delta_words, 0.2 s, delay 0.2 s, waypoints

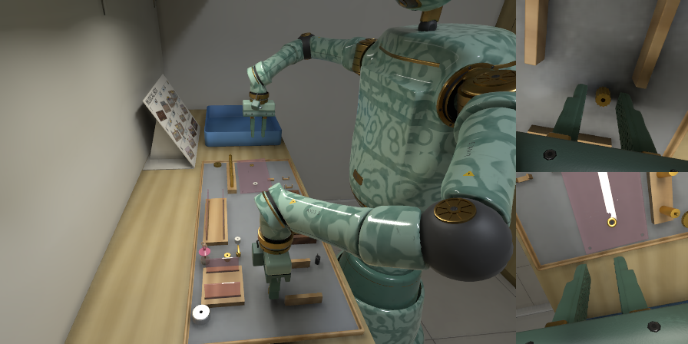R 11 431 1046, 0 100 0, -99 0 -10, 27. L 46 541 455, 1 100 0, 11 0 -99, 32. Base. Camera 570, 1 49 87, 100 -3 0

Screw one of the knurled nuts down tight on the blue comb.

R right 0 ccw 1 L down 4 cw 1 close 1 B499500500
